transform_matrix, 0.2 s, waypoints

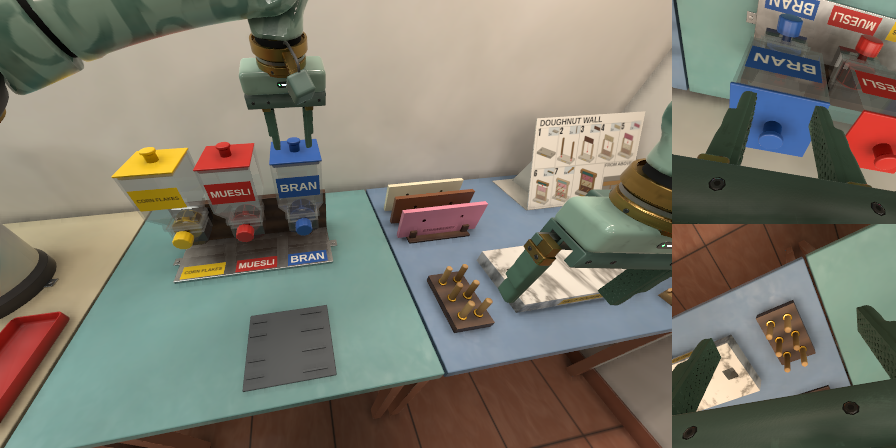R 335 -258 1062, 0 0 -100, 0 100 0, 110. L 581 89 1132, 25 5 -97, -19 98 0, 44. Base. Camera 178 2 1308, 73 2 -68, 3 -100 0
right matrix: -1.000 0.000 -0.002 0.335 0.000 1.000 0.000 -0.258 0.002 0.000 -1.000 1.062; gripper: 0.110
left matrix: -0.948 -0.189 0.255 0.581 -0.184 0.982 0.047 0.089 -0.259 -0.002 -0.966 1.132; gripper: 0.044
base: 0.000 0.000 0.000

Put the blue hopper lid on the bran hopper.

right matrix: -1.000 0.000 -0.001 0.335 0.000 1.000 0.000 -0.258 0.001 0.000 -1.000 1.062
left matrix: -0.951 -0.190 0.245 0.541 -0.185 0.982 0.046 0.082 -0.249 -0.001 -0.968 1.133
